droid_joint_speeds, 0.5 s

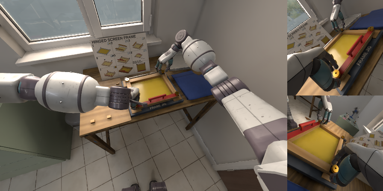R joints 76 30 -38 59 84 -94 -83, 817 -253 80, 0 0 -100, -16 99 0, 33, tips 21 31 153, 34 85 155, 9 84 154. L joints 102 38 -108 130 30 -74 92, 538 -4 81, -1 -2 -100, -97 25 1, 35, tips 21 -31 153, 34 -85 155, 9 -86 155. Torso joints 487. Base. Head -8 54. Camera 185 -10 642, 59 -8 -80, -13 -99 0

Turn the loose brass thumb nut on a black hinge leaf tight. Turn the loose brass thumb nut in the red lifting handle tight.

[0.32, -0.26, -0.33, -0.58, -0.11, -0.56, -1.24, 0.82, 0.000, 0.005, 0.000, -0.001, -0.009, 0.000, 0.001, -0.006, 0.000, -0.12, -0.20, 0.14, -0.05, 0.11, -0.64, 0.64, 0.71, 0.000, 0.000, 0.000, 0.000, 0.000, 0.000, 0.000, 0.000, 0.000, -0.001, 0.000, 0.000, 0.000, 0.00, 0.00]
